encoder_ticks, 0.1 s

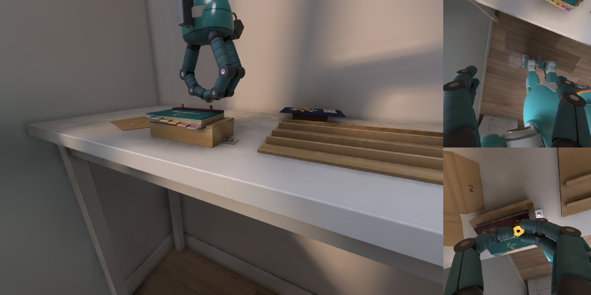R joints 132 24 -85 77 107 -85 -161, 476 108 65, 0 -1 -100, -49 -87 0, 8, tips 0 -13 128, 12 12 130, -12 11 130. L joints 145 103 -70 141 -43 102 -15, 262 252 204, 0 0 -100, 0 -100 0, 126, tips 0 75 145, 12 -74 147, -12 -74 147. Torso joints 379. Base. Camera 186 20 92, 91 20 -35, 22 -98 0
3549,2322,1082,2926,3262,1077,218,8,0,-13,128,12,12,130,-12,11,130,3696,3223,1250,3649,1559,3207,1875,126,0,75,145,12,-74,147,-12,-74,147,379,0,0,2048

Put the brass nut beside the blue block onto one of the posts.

3540,2321,1079,2920,3255,1081,211,0,0,-7,125,12,4,126,-12,5,127,3696,3223,1250,3649,1559,3207,1875,126,0,75,145,12,-74,147,-12,-74,147,379,0,0,2048
